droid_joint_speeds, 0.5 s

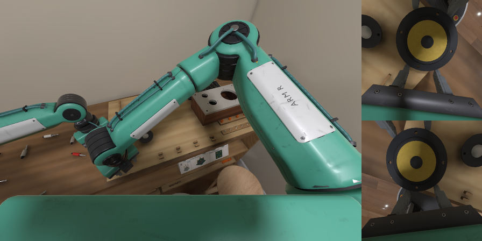R joints 107 -16 -104 110 90 -64 77, 290 208 70, 10 13 -99, 77 -64 0, 56. L joints 78 77 -84 134 93 -85 -73, 376 311 69, -10 -12 -99, -77 64 0, 56. Torso joints 553. Base. Head 0 50. Camera 130 3 538, 63 0 -77, 0 -100 0

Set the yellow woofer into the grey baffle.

[0.05, 0.06, 0.10, -0.01, 0.10, -0.07, -0.10, 0.49, 0.17, -0.03, -0.02, 0.04, 0.12, -0.06, 0.09, 0.49, 0.002, 0.000, 0.000, 0.000, 0.00, 0.00]
